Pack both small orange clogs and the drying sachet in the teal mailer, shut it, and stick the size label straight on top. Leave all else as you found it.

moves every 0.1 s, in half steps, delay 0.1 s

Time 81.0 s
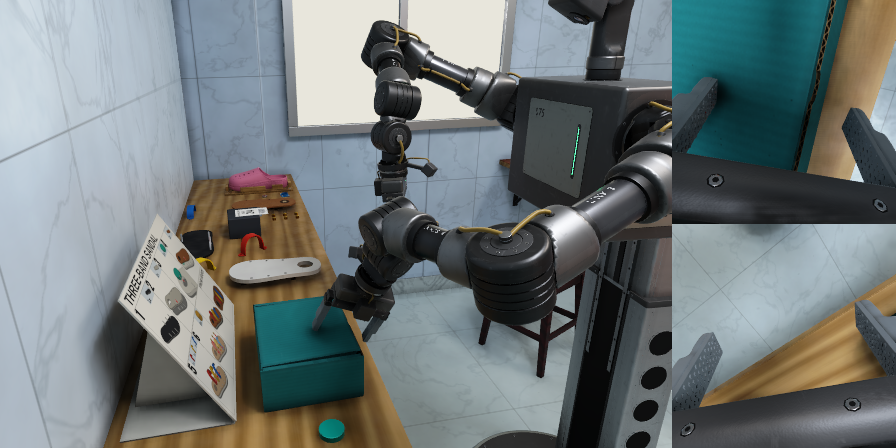C520 R534603513510600498480500402104e530501568 L499637456459588523591538518098e553569385

L500514500
hold
hold
hold
R473500512497506501460 L512480492
R443500524495514502460 L524452487
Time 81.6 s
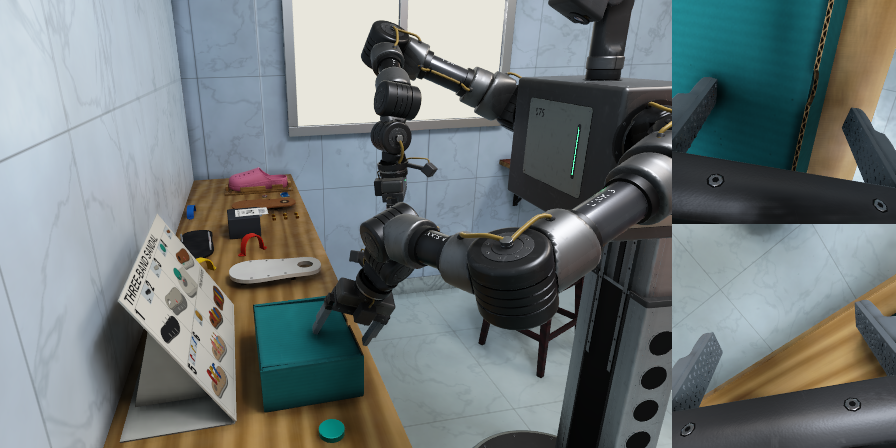C520 R534603513510600498480500402104e530502569 L499638456458588523591539518098e553570384

R414500539490522502460e506512558 L526416486
R399500546488526501460 L529396489e487414481
R390500553488528503460 L544392490498500490500e481374485
R388500552488528503470 L567406489494500480500e480354500
R390500553489528504500e504512530 L594428488490502469500e485356509
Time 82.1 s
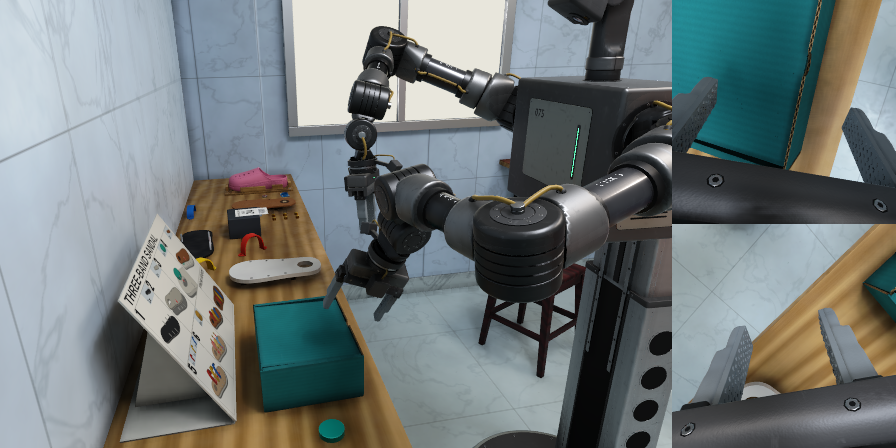C520 R511603523507599488461491408038e531506583 L507618453462589523592535517098e551548380

R391498555489530506500e503536546 L611444487486502463500e490360517
R409500568488534508500e509548566 L623456486485502460500e498368523
R434500582487538509500 L620458487485502460500e505376527
R478502596488538512500 L601464491487502466500e508400526
R518500599490536513500 L576472493490502473500e507434519
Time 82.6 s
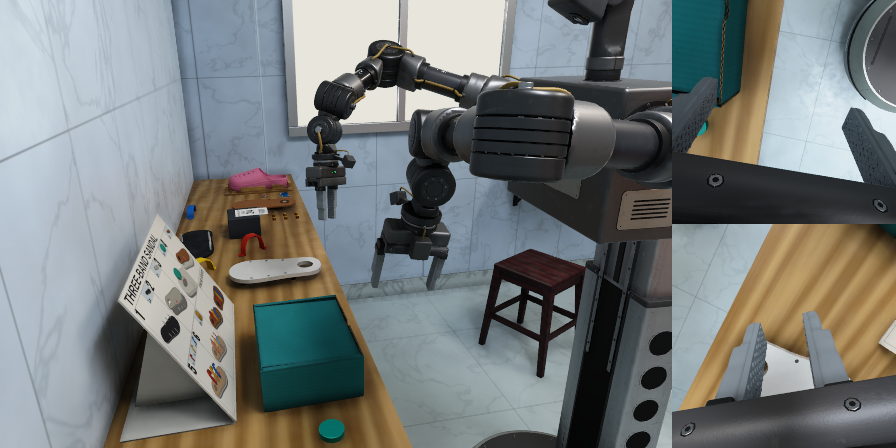C520 R489603539497597477438480424030e535513599 L533605450489599513599509514098e551519384

R556500594491534514500 L545484494494500484500
R574500589493530515500
R584502585496528514500
R587502584497528512500 L500500500
R587502584497528512500e611554599
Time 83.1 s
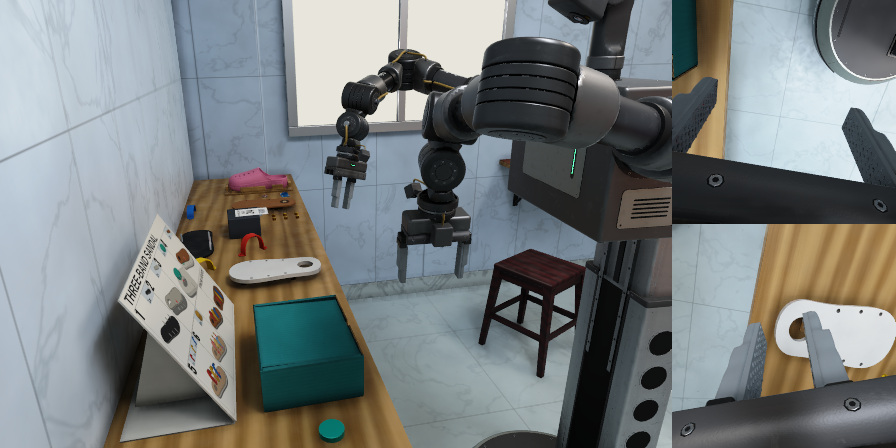C520 R504603562479594474424468444030e557519629 L541603449499599510599500514098e551515385

R584502585495526511500e622562594
R586502586495526511500e632566583
R586502586496526514500e645570573
R588504587497526512500
R586502586497526512500
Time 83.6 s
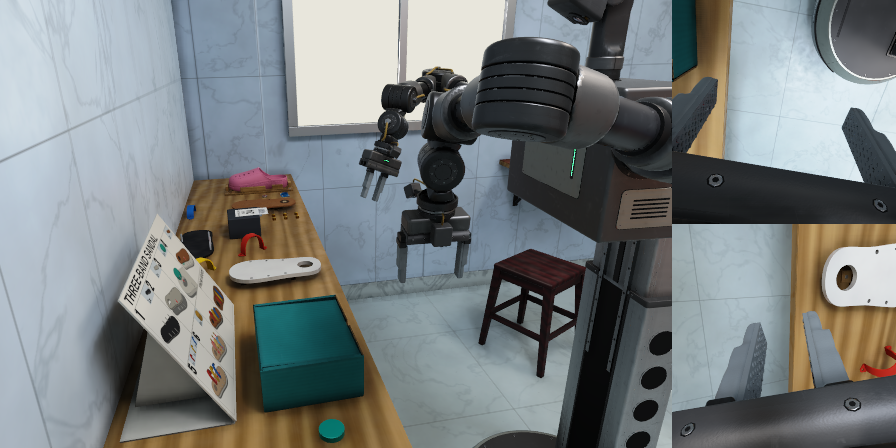C520 R525604582464590477417457464030e590537648 L541603450499599510599500513098e551515385

R580502579495526511500
R574502574495524511500e652576509
R562504562497520507500e630526500
R546502548498514504500e598470497
R530500531498510504500e572442496
